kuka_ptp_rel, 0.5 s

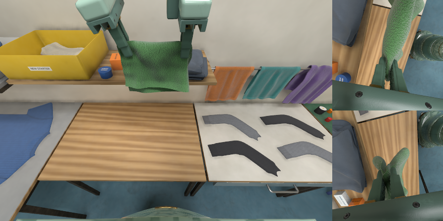R joints 120 18 -86 89 -116 123 118, 437 -46 633, 18 0 -98, -98 -4 -18, 11. L joints 121 34 -89 98 -100 105 -56, 440 97 635, 18 -23 -96, -98 -3 -17, 10. Torso joints 490. Base. Head 0 48. Camera 104 0 776, 67 0 -74, 0 -100 0

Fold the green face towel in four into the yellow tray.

R: PTP_REL {A1 -1.12, A2 -0.11, A3 -1.05, A4 -0.27, A5 0.55, A6 -1.54, A7 0.12}
R: GRIP(6.1)
L: PTP_REL {A1 -1.78, A2 -0.09, A3 -0.10, A4 -0.23, A5 -0.67, A6 -0.66, A7 -0.05}
L: GRIP(6.1)
SET_torso({t1 41.3})
